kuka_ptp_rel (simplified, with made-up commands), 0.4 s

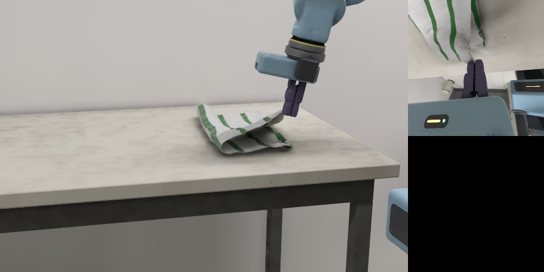R joints 19 59 77 120 -88 62 -92, 433 265 929, 4 20 -98, -17 -96 -21, 1. Torso joints 524. Camera -650 718 1188, 93 -25 -26, -26 -97 1

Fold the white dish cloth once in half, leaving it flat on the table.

PTP_REL {A1 1.01, A2 1.15, A3 -0.27, A4 1.40, A5 -1.75, A6 -2.52, A7 1.26}
GRIP(0.0)
